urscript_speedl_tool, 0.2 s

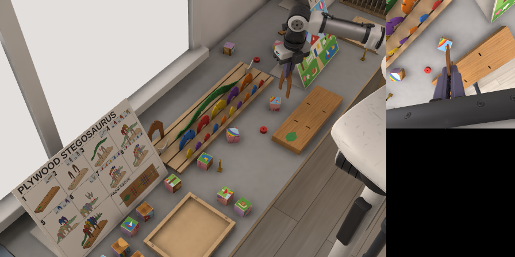R 312 1049 1163, -1 100 0, 91 1 41, 4. Base. Camera 1232, -1 75 66, 100 1 0

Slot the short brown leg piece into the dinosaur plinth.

speedl(in_tool([-0.261, 0.039, 0.048, -0.03, -0.02, -1.14]), a=5)
rq_move(255)
set_base([0.000, 0.000, 0.00])
